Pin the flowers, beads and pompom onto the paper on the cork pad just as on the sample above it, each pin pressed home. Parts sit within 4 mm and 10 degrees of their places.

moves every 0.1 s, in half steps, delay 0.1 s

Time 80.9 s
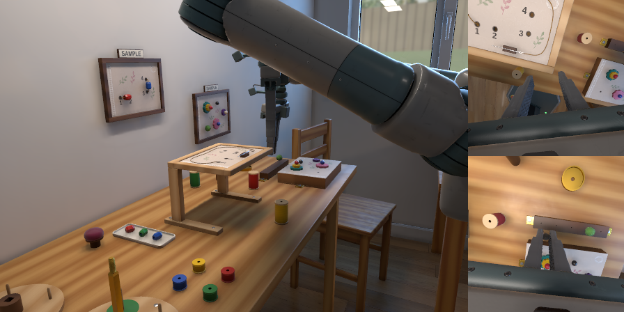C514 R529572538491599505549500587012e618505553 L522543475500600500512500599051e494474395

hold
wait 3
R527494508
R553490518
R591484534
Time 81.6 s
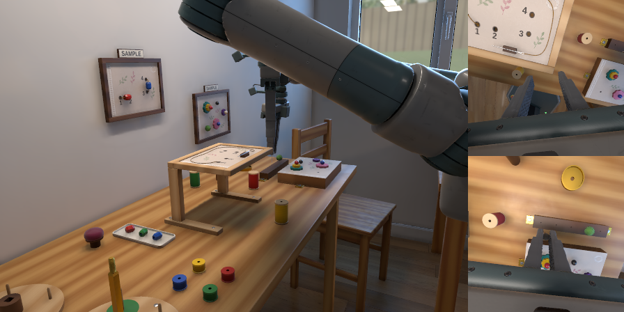C514 R530572538491599505549500587012e619505554 L522543475500600500512500599051e494474395

R617482544
R638482550e630492551
R646486552e642496548
R646492552e639500540
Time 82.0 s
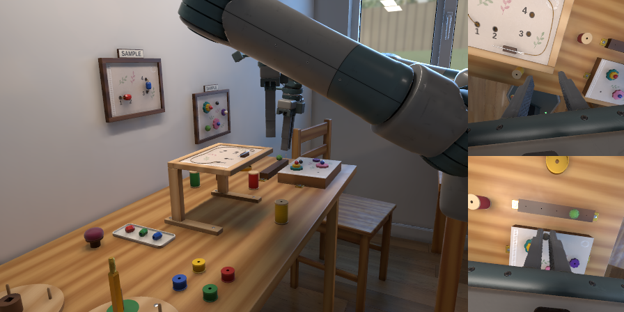C514 R545569544490599506549500587012e635503561 L522543475500600500512500599051e494474395

R638500548e633508533
R611516538
R578526526
R543524515
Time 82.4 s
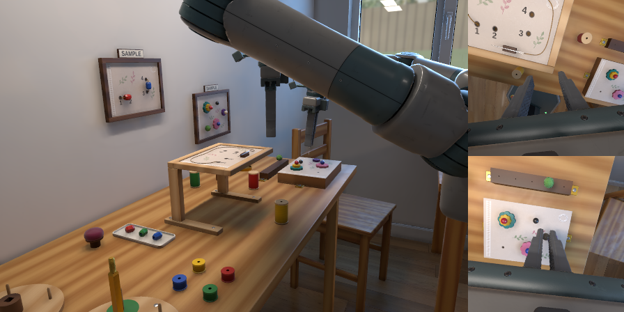C514 R566569552490599505549500587012e656504567 L522543475500600500512500599051e494474395

hold
hold
R502500498
hold
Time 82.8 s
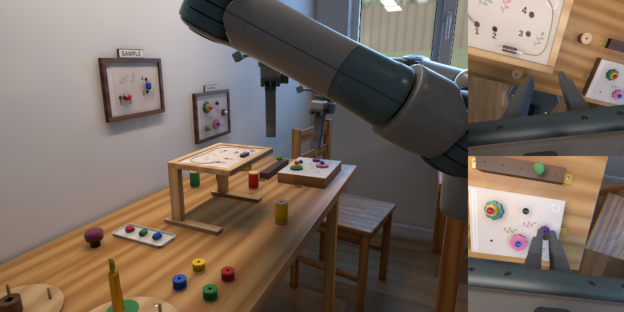C514 R572572555491599505549500587012e661506568 L522543475500600500512500599051e494474395

R502498498
hold
R502500498
R502504498
R500508498
R500510498
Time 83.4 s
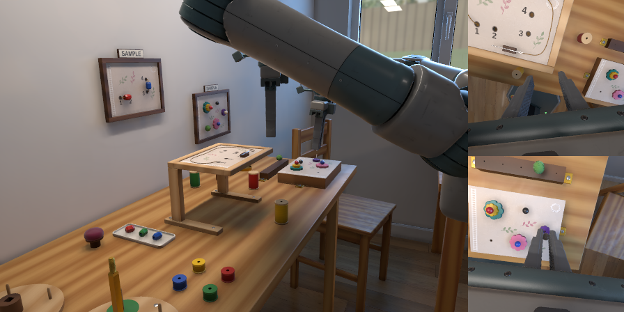C514 R572573554491599505549500587012e661506568 L522543475500600500512500599051e494474395

R500510498
R502510498
R502510498
R502512498
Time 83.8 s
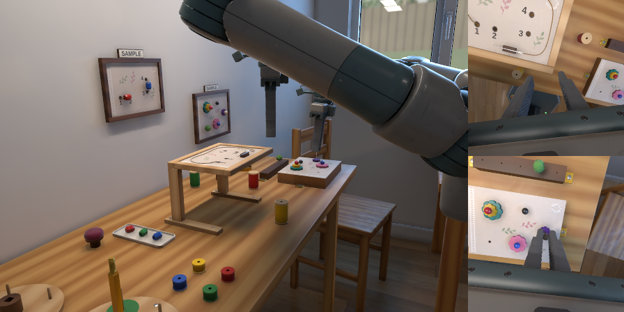C514 R572575554491599505549500587012e661507568 L522543475500600500512500599051e494474395

R502512498
R502512498
hold
hold
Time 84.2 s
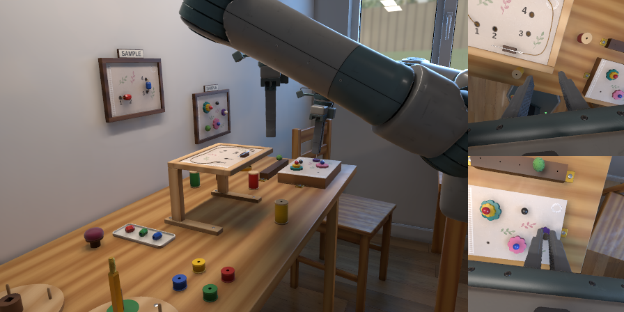C514 R572577554491599505549500587012e661508568 L522543475500600500512500599051e494474395

hold
R502502500
hold
hold
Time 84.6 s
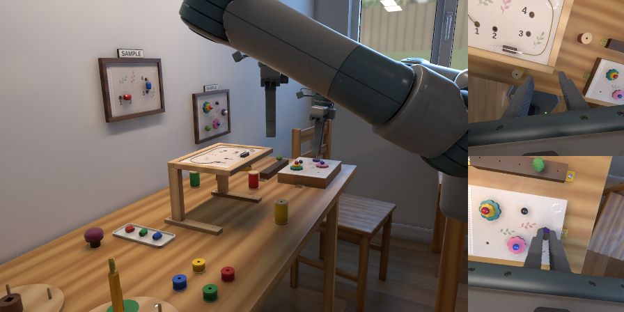C514 R572577554491599505549500587012e661508568 L522543475500600500512500599051e494474395

R500510498
R500520498
R500530496
R500532496
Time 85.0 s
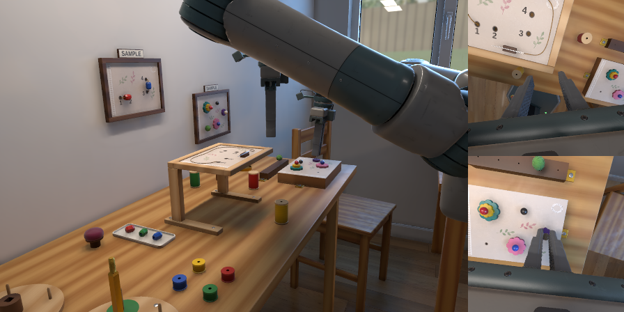C514 R572579554491599505549500587012e661509568 L522543475500600500512500599051e494474395

R500530496
hold
hold
hold
hold
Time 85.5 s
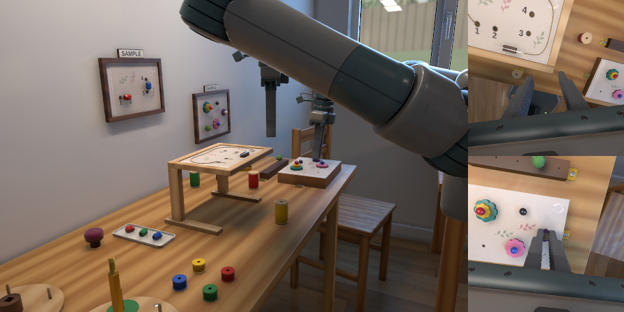C514 R572581554491599506549500587012e661511569 L523543475500600500512500599051e494474395

R502506498
R502500498498500500513
hold
R502496500
hold
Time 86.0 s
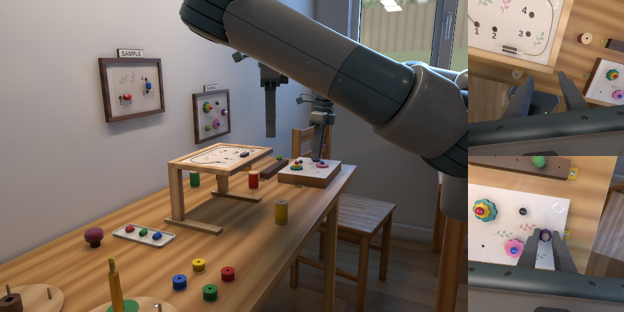C514 R572582554491599505549500587025e661511569 L522543476500600500512500599051e494474395

hold
hold
hold
R498476498
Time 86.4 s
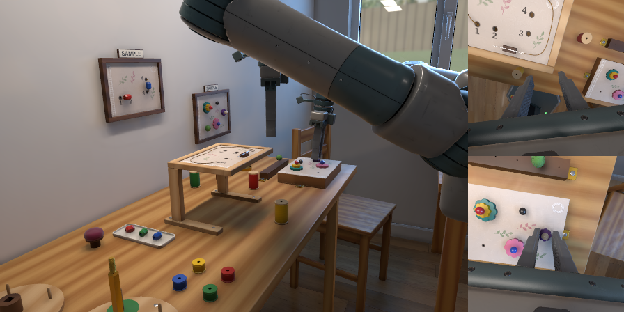C514 R572582554491599505549500587025e661511569 L522543475500600500512500599051e494474395

R492456501
R461448509e461472491
R427458519500500500508e429476485
R394474530
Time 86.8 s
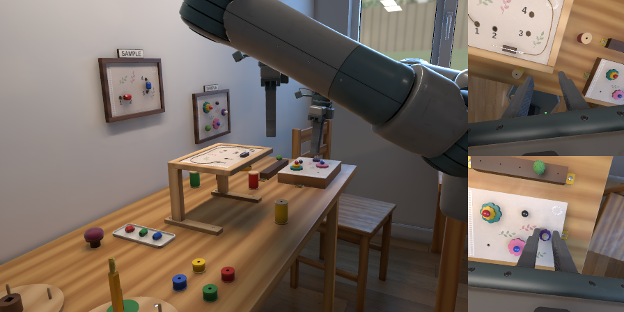C514 R571577555491599505549500587025e660509568 L522543475500600500512500599051e494474395

R378490533
R374498535
R380502533
R402508527
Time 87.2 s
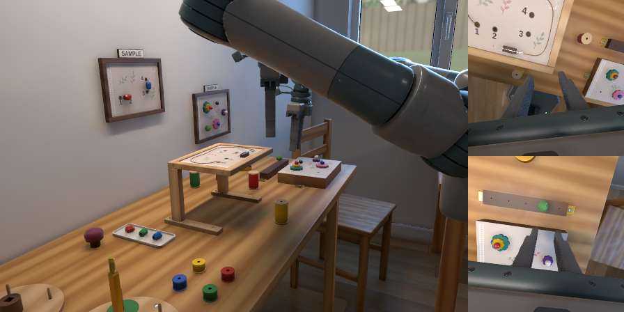C514 R553574560491600504549501587033e644507565 L522543475500600500512500599051e494474395

R429514519
R461514511
R482508505
hold
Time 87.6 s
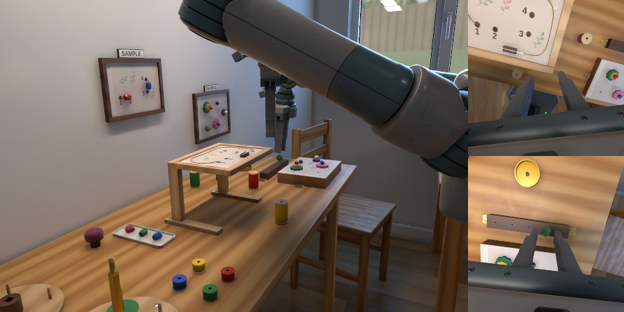C514 R539576563491600504549501587033e631509561 L522543475500600500512500599051e494474395

R500498500502500502500
hold
hold
R502512498
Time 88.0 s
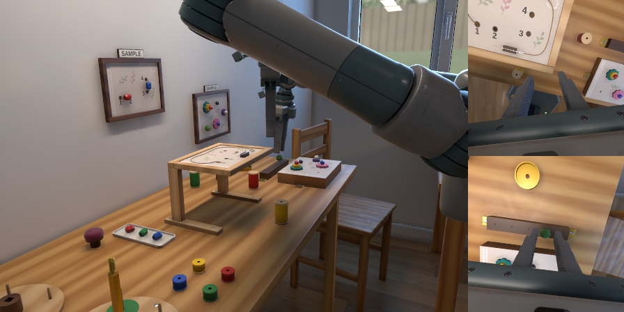C514 R539577564491599505549500587033e631510560 L522543475500600500512500599051e494474395

R502528498
R502538498
R502538498
R500526498
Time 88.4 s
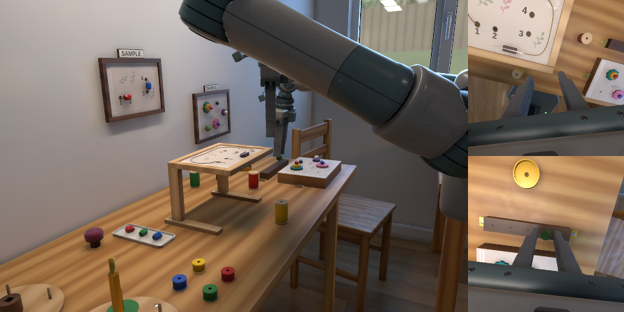C514 R539581564491599505549500587033e631511561 L522543475500600500512500599051e494474395

hold
R502504500
hold
R502500500500500500476
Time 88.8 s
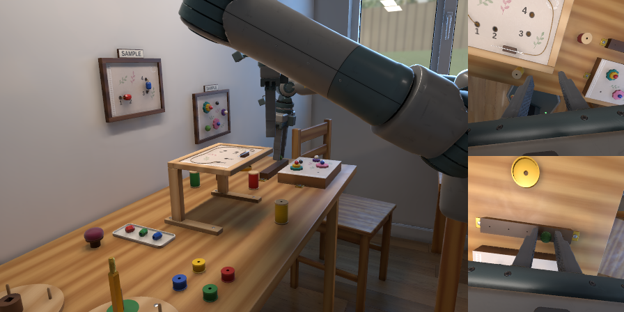C514 R539583563491599505549500587033e631513561 L522543475500600500512500599051e494474395

hold
hold
R502498498
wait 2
R502480498
